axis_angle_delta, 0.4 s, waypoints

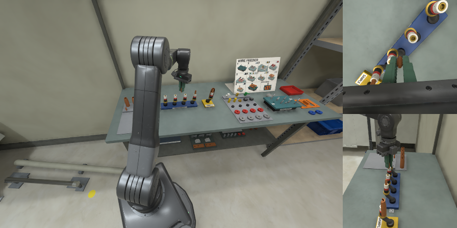R 479 -450 170, 0 0 -100, 92 39 0, 11. Base. Camera -98 -42 620, 62 -35 -70, -49 -87 0

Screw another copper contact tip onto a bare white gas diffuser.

position: -1.2 -2.9 -1.1; rotation: 0.00 -0.04 1.00 10.7; gripper: 0.0
base: 0.0 0.0 0.0
